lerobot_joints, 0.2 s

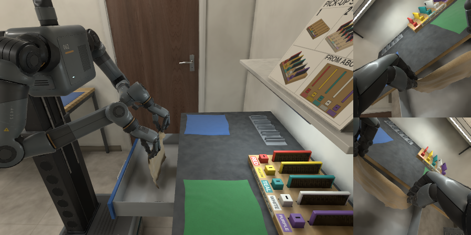R joints -15 27 -34 127 -9 -70 41, 419 -160 893, -1 0 -100, 100 0 -1, 0, tips 17 40 124, 24 53 125, 6 53 125, -13 47 121. L joints 15 30 -62 116 -6 -82 70, 443 28 893, -2 0 -100, -100 0 2, 0, tips 15 -36 125, 24 -49 124, 6 -50 126, -13 -48 121. Torso joints 758. Base. Camera 577 -812 1379, -6 89 -45, 100 4 -5
{"right_j1.pos": -15.0, "right_j2.pos": 27.3, "right_j3.pos": -34.3, "right_j4.pos": 127.2, "right_j5.pos": -9.5, "right_j6.pos": -70.4, "right_j7.pos": 41.4, "right_grip.pos": 0, "right_thumb_x.pos": 16.9, "right_thumb_y.pos": 40.1, "right_thumb_z.pos": 124.1, "right_index_x.pos": 24.0, "right_index_y.pos": 53.2, "right_index_z.pos": 125.3, "right_middle_x.pos": 5.6, "right_middle_y.pos": 52.6, "right_middle_z.pos": 125.0, "right_ring_x.pos": -12.6, "right_ring_y.pos": 47.3, "right_ring_z.pos": 121.2, "left_j1.pos": 15.2, "left_j2.pos": 30.1, "left_j3.pos": -61.6, "left_j4.pos": 116.3, "left_j5.pos": -6.2, "left_j6.pos": -82.4, "left_j7.pos": 70.5, "left_grip.pos": 0, "left_thumb_x.pos": 14.9, "left_thumb_y.pos": -36.5, "left_thumb_z.pos": 124.5, "left_index_x.pos": 23.6, "left_index_y.pos": -49.1, "left_index_z.pos": 124.5, "left_middle_x.pos": 5.6, "left_middle_y.pos": -50.4, "left_middle_z.pos": 125.5, "left_ring_x.pos": -12.6, "left_ring_y.pos": -47.8, "left_ring_z.pos": 121.1, "t1.pos": 758.5, "forward.pos": 0.0, "left.pos": 0.0, "turn_left.pos": 0.0}

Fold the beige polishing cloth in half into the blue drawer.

{"right_j1.pos": -15.0, "right_j2.pos": 27.3, "right_j3.pos": -34.3, "right_j4.pos": 127.2, "right_j5.pos": -9.5, "right_j6.pos": -70.4, "right_j7.pos": 41.4, "right_grip.pos": 0, "right_thumb_x.pos": 22.2, "right_thumb_y.pos": 75.6, "right_thumb_z.pos": 105.4, "right_index_x.pos": 21.9, "right_index_y.pos": 32.4, "right_index_z.pos": 115.1, "right_middle_x.pos": 5.6, "right_middle_y.pos": 41.1, "right_middle_z.pos": 119.1, "right_ring_x.pos": -13.1, "right_ring_y.pos": 48.0, "right_ring_z.pos": 121.2, "left_j1.pos": 15.2, "left_j2.pos": 30.1, "left_j3.pos": -61.5, "left_j4.pos": 116.4, "left_j5.pos": -6.2, "left_j6.pos": -82.6, "left_j7.pos": 70.5, "left_grip.pos": 0, "left_thumb_x.pos": 22.0, "left_thumb_y.pos": -74.4, "left_thumb_z.pos": 105.9, "left_index_x.pos": 21.8, "left_index_y.pos": -28.4, "left_index_z.pos": 114.2, "left_middle_x.pos": 5.6, "left_middle_y.pos": -38.1, "left_middle_z.pos": 118.9, "left_ring_x.pos": -13.1, "left_ring_y.pos": -48.2, "left_ring_z.pos": 121.1, "t1.pos": 758.5, "forward.pos": 0.0, "left.pos": 0.0, "turn_left.pos": 0.0}
